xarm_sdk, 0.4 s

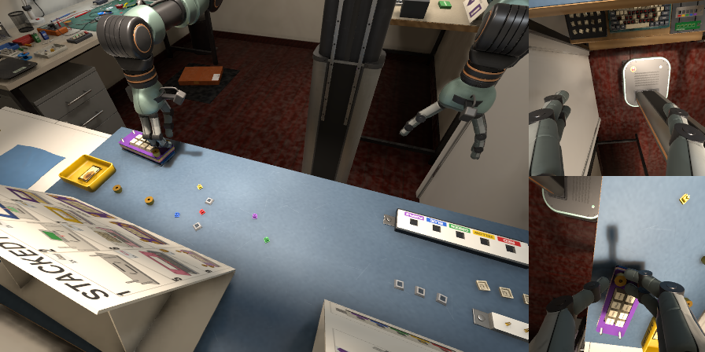R 371 -355 54, 0 0 -100, 97 24 0, 21, tips 0 -19 145, 12 18 147, -12 18 147. L 173 263 62, -1 -1 -100, -13 -99 1, 126, tips 0 75 145, 12 -74 147, -12 -74 147. Base. Camera 749 74 471, -61 -27 -75, -37 93 -3
right.set_servo_cartesian([371.5, -355.2, 54.3, 179.7, 0.0, 103.9])
right.set_gripper_position(139)
right.move_thumb(0.0, -19.4, 145.2)
right.move_index(11.5, 18.3, 146.7)
right.move_middle(-11.5, 18.3, 146.6)
left.set_servo_cartesian([172.8, 263.0, 62.2, 179.6, 0.4, -7.5])
left.set_gripper_position(850)
left.move_thumb(0.0, 75.1, 145.4)
left.move_index(11.5, -74.1, 146.5)
left.move_middle(-11.5, -74.1, 146.5)
base.move(0.0, 0.0, 0.0)

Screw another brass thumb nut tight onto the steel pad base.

right.set_servo_cartesian([373.7, -357.1, 53.6, 179.9, 0.1, 157.3])
right.set_gripper_position(135)
right.move_thumb(0.0, -19.5, 145.2)
right.move_index(11.5, 18.5, 146.8)
right.move_middle(-11.5, 18.3, 146.7)
left.set_servo_cartesian([172.8, 262.8, 62.3, 179.5, 0.4, -7.5])
base.move(0.0, 0.1, 0.0)
